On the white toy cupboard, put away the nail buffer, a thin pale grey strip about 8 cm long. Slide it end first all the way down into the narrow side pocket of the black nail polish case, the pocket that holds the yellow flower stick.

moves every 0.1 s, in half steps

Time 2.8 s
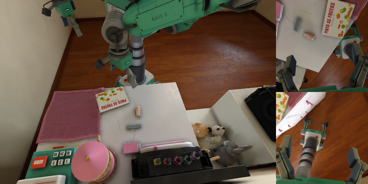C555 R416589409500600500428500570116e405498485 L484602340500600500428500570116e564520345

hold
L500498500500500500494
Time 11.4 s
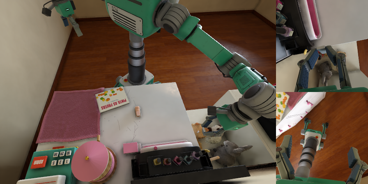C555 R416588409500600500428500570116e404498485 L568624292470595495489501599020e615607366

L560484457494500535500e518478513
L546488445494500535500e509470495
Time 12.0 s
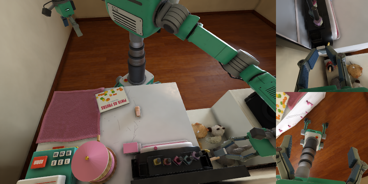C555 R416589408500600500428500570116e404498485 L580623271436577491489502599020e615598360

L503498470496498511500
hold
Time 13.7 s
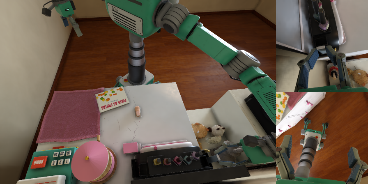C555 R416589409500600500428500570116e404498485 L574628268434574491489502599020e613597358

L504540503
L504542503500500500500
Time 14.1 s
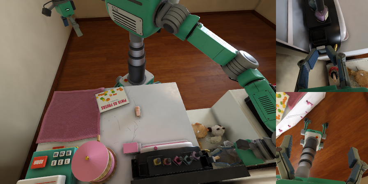C555 R416589409500600500428500570116e404498485 L575637268434574491489502599020e613599358

L501518504
L501512504e499492496
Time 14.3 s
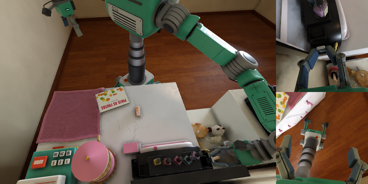C555 R416589409500600500428500570116e404498485 L575639268434574491489502599020e613599358

L499506504
L499498504
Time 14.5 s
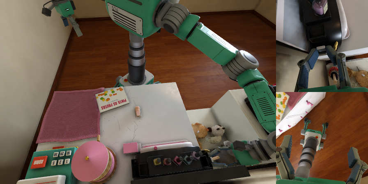C555 R416588409500600500428500570116e404497485 L575640268434574491489502599020e613598358

hold
hold
L499498504500500500510
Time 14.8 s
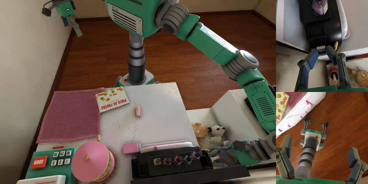C555 R416589409500600500428500570116e404498485 L575640268434574491489502599020e613598358

L499498504500500500506
hold
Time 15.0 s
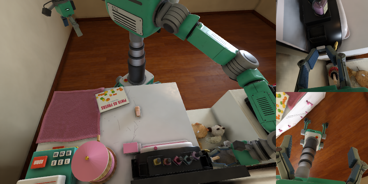C555 R416589409500600500428500570116e404498485 L575641268434574491489502599026e613598358

hold
L501492504
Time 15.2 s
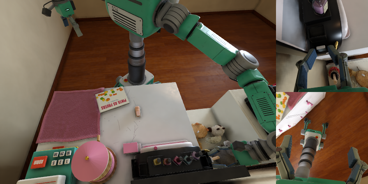C555 R416589408500600500428500570116e404498485 L575641268434574491489502599026e613598358

L513480506
L527468509500500500508
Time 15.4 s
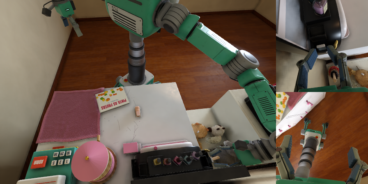C555 R416589409500600500428500570116e404498485 L577639268434574491489502599026e613598358

L536458514
L541450519500500500532
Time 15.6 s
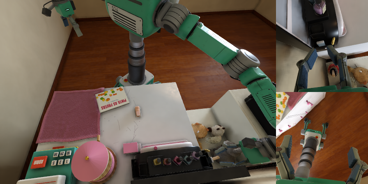C555 R416589409500600500428500570116e404498485 L581635269434574491489502599026e614598359

L542440529
L539434535500500500540
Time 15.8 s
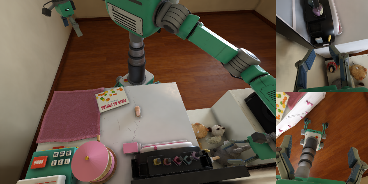C555 R416589408500600500428500570116e404498485 L585628272434574491488502599046e616598361

L529444531500500500535
L520460524
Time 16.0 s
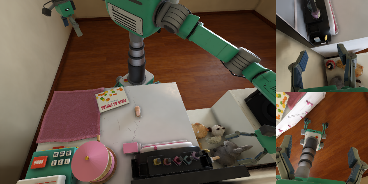C555 R416588409500600500428500570116e404498485 L588623275434574490488502599070e617598364

L510478514
hold
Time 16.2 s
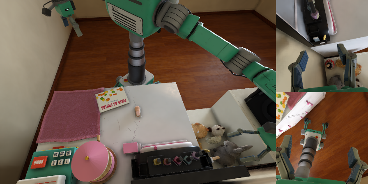C555 R416589409500600500428500570116e404498485 L589622276434574490488502599070e618598364

hold
hold
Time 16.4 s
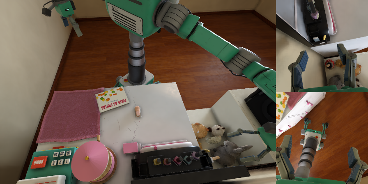C555 R416589409500600500428500570116e404498485 L589622276434574491488502599070e618598364

L499496504
hold
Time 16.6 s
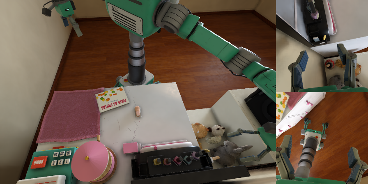C555 R416589409500600500428500570116e404498485 L589622276434574491489502599070e618598364

hold
hold
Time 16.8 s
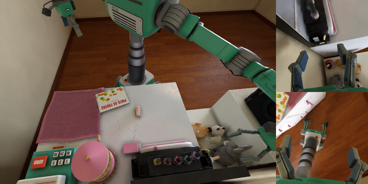C555 R416589409500600500428500570116e404498485 L589622276434574491489502599070e618598364

hold
hold
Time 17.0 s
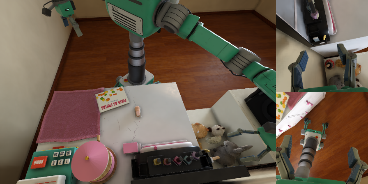C555 R416589409500600500428500570116e404498485 L589622276434574491489502599070e618598364

hold
hold
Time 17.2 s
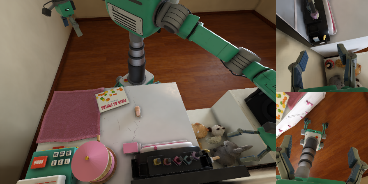C555 R416589409500600500428500570116e404498485 L589622276434574491489502599070e618598364

hold
hold
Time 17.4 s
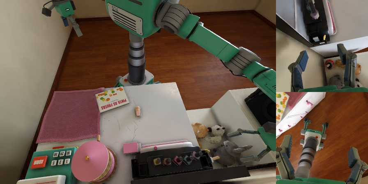C555 R416589409500600500428500570116e404498485 L589622276434574491489502599070e618598364

done
